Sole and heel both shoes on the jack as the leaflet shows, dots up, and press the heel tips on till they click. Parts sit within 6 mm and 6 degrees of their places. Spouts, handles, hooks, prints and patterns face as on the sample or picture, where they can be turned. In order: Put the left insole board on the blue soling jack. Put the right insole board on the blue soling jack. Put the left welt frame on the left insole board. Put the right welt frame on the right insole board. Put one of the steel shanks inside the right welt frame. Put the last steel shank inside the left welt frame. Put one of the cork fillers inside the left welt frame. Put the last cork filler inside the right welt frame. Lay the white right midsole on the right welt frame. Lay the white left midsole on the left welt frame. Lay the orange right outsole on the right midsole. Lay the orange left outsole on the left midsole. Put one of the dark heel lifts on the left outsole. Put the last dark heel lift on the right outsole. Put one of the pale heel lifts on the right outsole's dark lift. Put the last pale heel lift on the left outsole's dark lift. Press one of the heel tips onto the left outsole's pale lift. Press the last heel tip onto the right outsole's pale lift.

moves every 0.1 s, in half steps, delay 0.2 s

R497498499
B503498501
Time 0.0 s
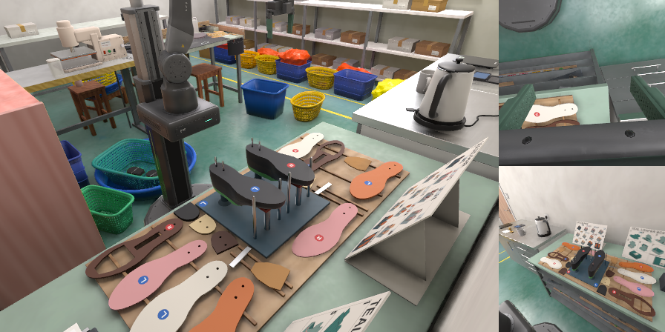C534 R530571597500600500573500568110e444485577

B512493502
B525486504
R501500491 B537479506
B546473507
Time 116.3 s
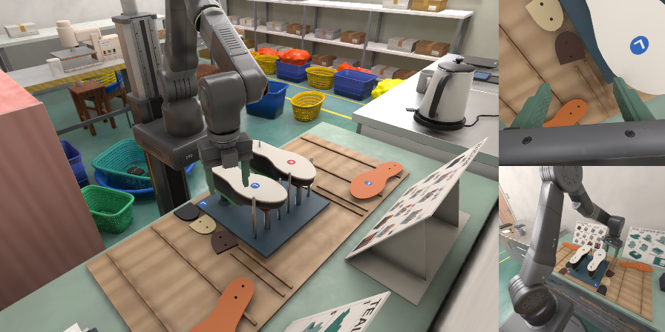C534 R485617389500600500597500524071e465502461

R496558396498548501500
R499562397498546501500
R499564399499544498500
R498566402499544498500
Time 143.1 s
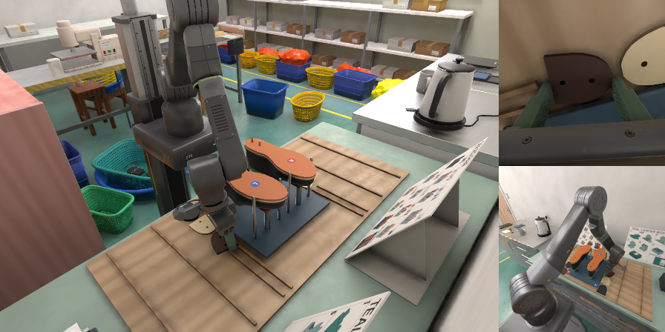C534 R480658397512599508449500586067e468520442

R500404504
R501384508
R498376516500498500500
R498382533500494500500
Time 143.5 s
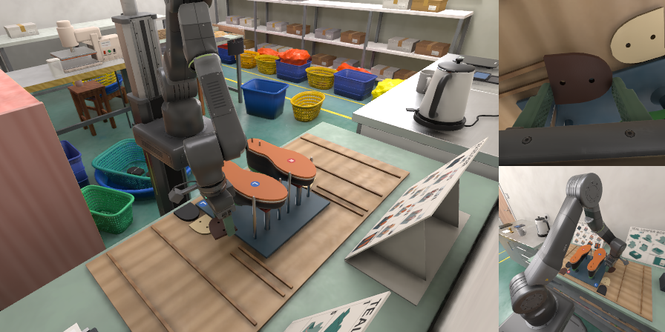C534 R480639398512599507449500586067e464508452

R495394553500490500500
R495416579500486500500
R492438600500482500500
R491460615503478501500
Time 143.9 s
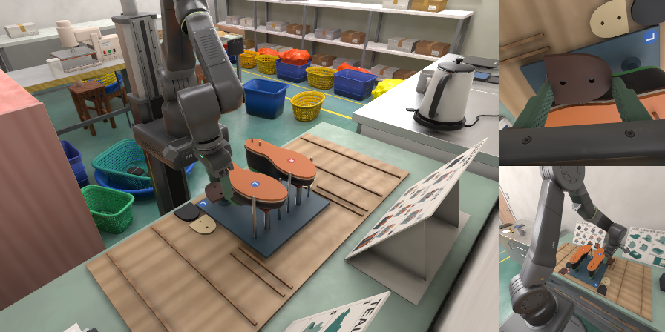C534 R479617409512599508443500582067e457495471

R489478620503478501500
R491494602502482499500
R493502576500486500500
R497514542500492500500
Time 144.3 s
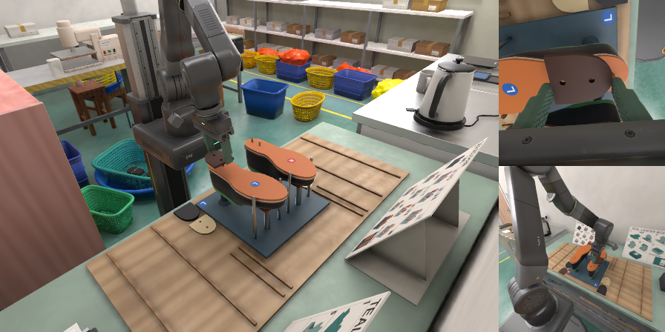C534 R477611432510599510431500573067e452487489

R498520516
R500514504
R500504500
hold
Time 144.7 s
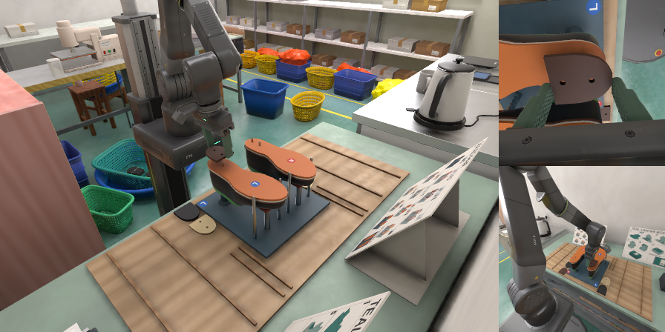C534 R477614438510599510429500570067e452487491

hold
hold
hold
R500500500
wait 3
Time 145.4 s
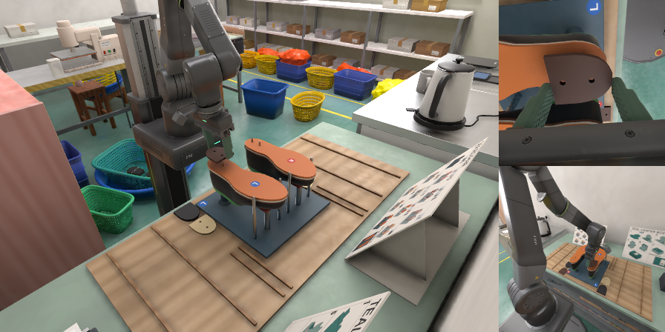C534 R477614437510599510429500570067e452487490

R500508500
R501516502
R499520503
R499520503
R498518501
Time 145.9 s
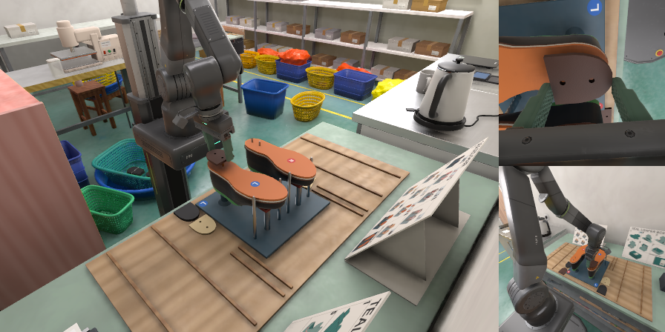C534 R477617437510599510429500570067e453487488

R500518500
R501514502
R501508502
hold
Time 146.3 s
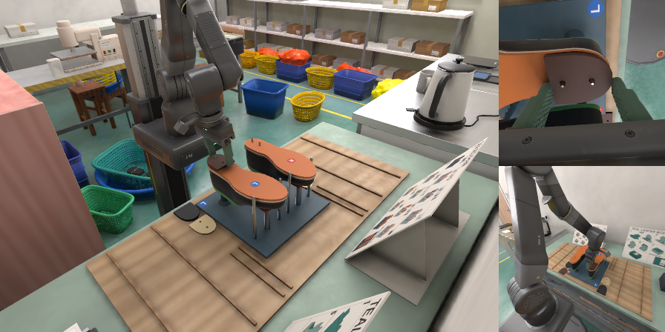C534 R477621437510599510429500570067e455489485

R498500501
hold
hold
R501500502500498500509
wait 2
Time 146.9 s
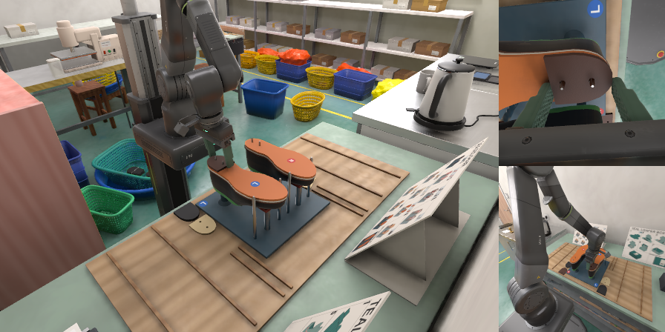C534 R477621437510599510429500570067e455489485

hold
hold
hold
R501486504500498500500
R504470511500492500500
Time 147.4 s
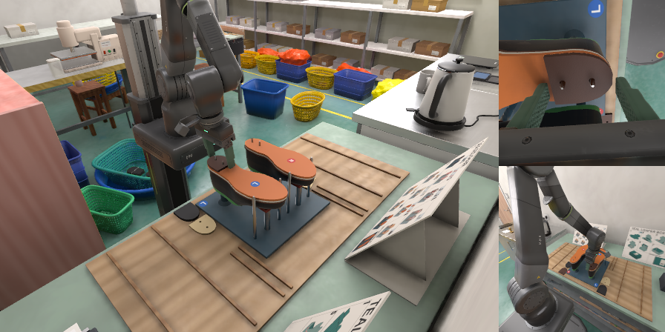C534 R477622437510599510428500570076e455489485

R514454531499476503500
R526450554497458503500
R538460575494442502500
R544474586494432502500
